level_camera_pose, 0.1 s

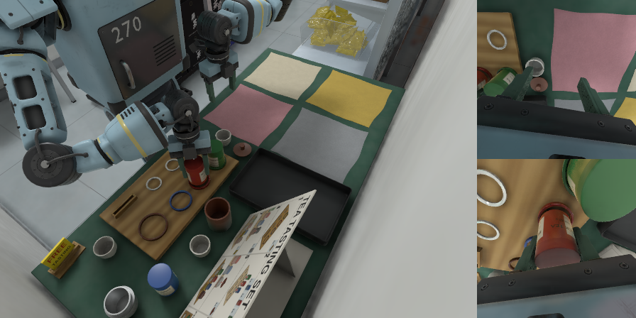R -152 658 478, 4 97 -26, 99 -1 14, 53. L -75 565 721, 1 100 0, 73 -1 68, 75. Base. Camera 729, -3 78 62, 100 4 0
R462664369504597474599499514053 L481641430501600500573499568075 B500500500

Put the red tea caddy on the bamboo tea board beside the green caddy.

R462665369504597474599499514048
